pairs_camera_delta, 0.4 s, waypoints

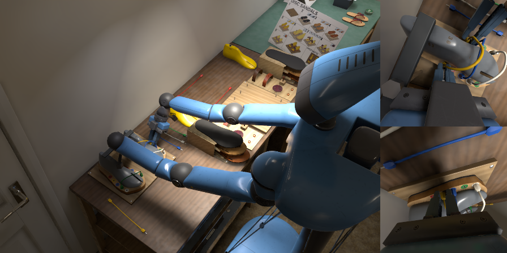R -183 74 1821, -34 87 36, 74 48 -46, 16. L -269 123 1771, 17 28 94, 93 28 -25, 8. Base. Camera 2285, 0 -67 -75

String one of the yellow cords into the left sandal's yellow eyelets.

R: position x=-3 y=+1 z=+3 rotation rx=-0.3 ry=+0.2 rz=-0.4 | L: position x=+1 y=-2 z=+0 rotation rx=+0.6 ry=-0.2 rz=-0.3 grip=+8 | base forward=+0 left=+0 turn_left=+0.0
